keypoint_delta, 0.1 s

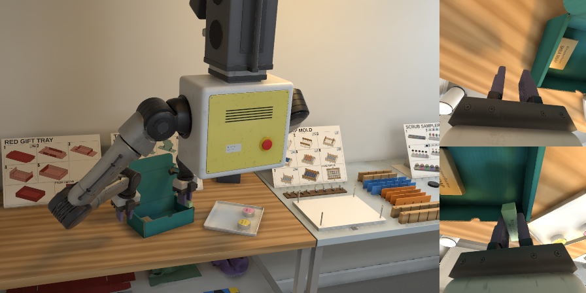R -101 880 1727, 0 100 0, 65 0 76, 19. L -322 877 1575, -13 98 16, 79 1 61, 28. Base. Camera 985, 2 34 94, 100 -5 0

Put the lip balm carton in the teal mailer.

R447501497501500509495500492 L500500500500500500500500500 B500500500
